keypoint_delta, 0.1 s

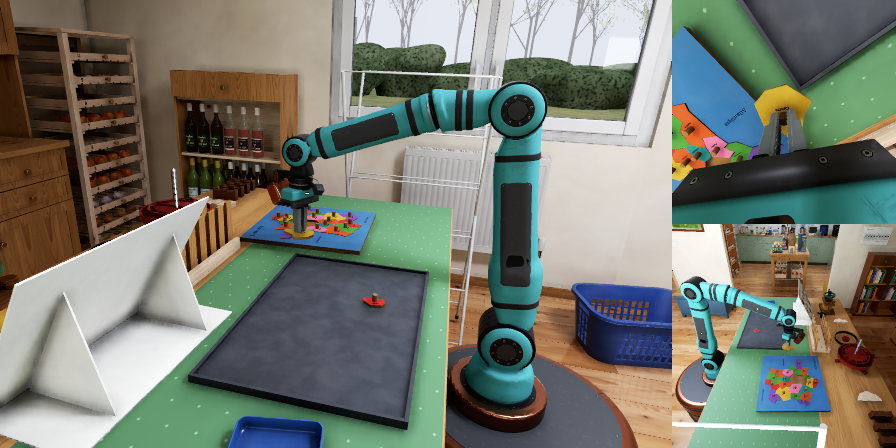R -89 444 1210, 0 100 -1, -61 -1 -79, 10. Camera 527, 1 33 94, 100 -4 0

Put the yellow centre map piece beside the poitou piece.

R501501569494500496510501509
